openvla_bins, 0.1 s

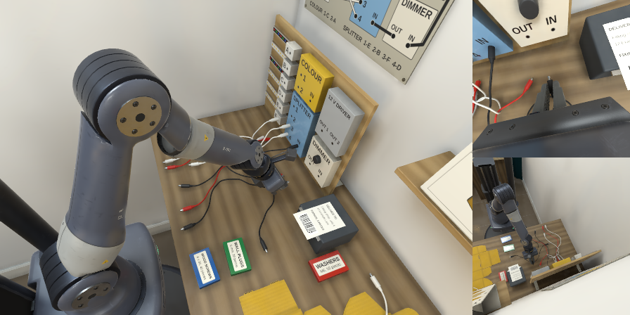R 134 75 807, 51 37 78, 40 70 -59, 10. Base. Camera 719, 2 -65 -76

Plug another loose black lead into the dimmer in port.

139 125 122 128 130 129 1 128 128 128
